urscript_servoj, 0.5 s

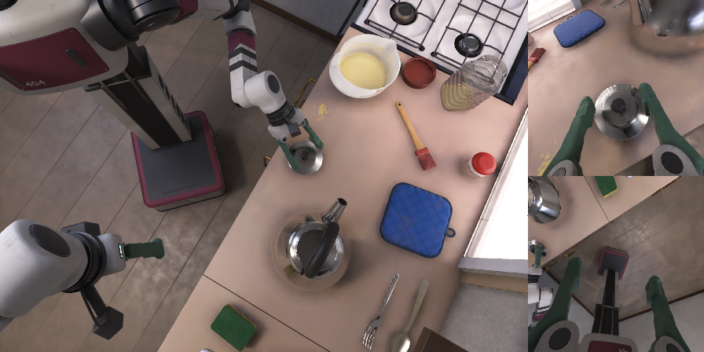R joints 112 -3 13 -154 115 -148, 495 82 1269, 0 0 -100, 0 -100 0, 100. L joints -32 38 123 -6 -49 -124, 330 472 956, 70 37 -61, 47 -88 1, 71. Torso joints 847. Camera 540 298 1796, -21 6 -98, 26 97 0
servoj([1.9487, -0.0466, 0.2298, -2.6856, 2.0124, -2.5848]) # right
rq_move(0) # right
servoj([-0.5577, 0.6626, 2.1520, -0.1054, -0.8532, -2.1706]) # left
rq_move(75) # left
set_torso([0.847])

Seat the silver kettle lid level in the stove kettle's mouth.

servoj([1.9509, -0.0465, 0.2246, -2.6854, 2.0095, -2.5860]) # right
servoj([-0.5509, 0.6354, 2.1353, -0.1146, -0.8463, -2.1941]) # left
rq_move(216) # left
